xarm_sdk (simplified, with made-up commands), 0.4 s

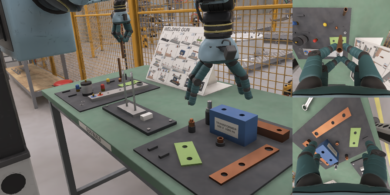R 336 -383 166, 0 0 -100, -85 53 0, 112, tips 19 -66 131, 19 66 131, -19 66 131, -19 -66 131. L 547 397 224, 1 1 -100, 100 -1 1, 7, tips 19 8 131, 19 -15 131, -19 -6 130, -19 5 130. Base. Camera -129 -778 381, 52 79 -33, 81 -58 -9
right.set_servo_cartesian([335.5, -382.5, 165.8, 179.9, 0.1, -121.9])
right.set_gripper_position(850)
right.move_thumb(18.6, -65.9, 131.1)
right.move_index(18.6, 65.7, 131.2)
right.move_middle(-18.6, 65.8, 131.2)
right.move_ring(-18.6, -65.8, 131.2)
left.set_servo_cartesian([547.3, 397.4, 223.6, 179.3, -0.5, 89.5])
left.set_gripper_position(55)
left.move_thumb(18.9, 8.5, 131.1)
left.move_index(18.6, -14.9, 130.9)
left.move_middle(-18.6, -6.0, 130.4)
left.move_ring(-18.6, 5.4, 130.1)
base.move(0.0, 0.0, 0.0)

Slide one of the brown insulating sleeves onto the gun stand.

right.set_servo_cartesian([335.6, -382.6, 165.8, 180.0, 0.1, -121.9])
right.move_thumb(18.6, -65.8, 131.2)
right.move_middle(-18.6, 65.7, 131.2)
right.move_ring(-18.6, -65.7, 131.2)
left.set_servo_cartesian([478.8, 281.4, 249.6, 180.5, -0.4, 89.5])
left.set_gripper_position(0)
left.move_thumb(18.9, 0.5, 127.8)
left.move_index(18.6, -1.3, 125.9)
left.move_middle(-18.6, 4.9, 125.4)
left.move_ring(-18.6, -5.5, 124.4)
base.move(0.1, -0.1, 0.0)
